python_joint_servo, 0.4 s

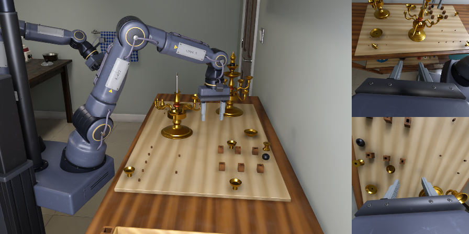R joints 25 11 -27 83 -7 72 99, 312 -563 144, 1 2 -100, -51 86 1, 60. L joints -3 22 33 98 7 47 124, 418 -67 229, 7 -68 -73, -99 -11 0, 42. Torso joints 503. Base. Camera -794 -829 581, 87 33 -36, 35 -94 0
right.servo_j([0.439, 0.190, -0.474, 1.451, -0.116, 1.259, 1.732])
right.gripper.move(0.060)
left.servo_j([-0.057, 0.384, 0.575, 1.715, 0.118, 0.819, 2.161])
left.gripper.move(0.042)
torso.move(0.503)
base.move(0.000, 0.000, 0.000)

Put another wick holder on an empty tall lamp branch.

right.servo_j([0.565, 0.426, -0.518, 1.250, 0.027, 1.217, 1.804])
left.servo_j([-0.057, 0.382, 0.575, 1.717, 0.119, 0.819, 2.161])
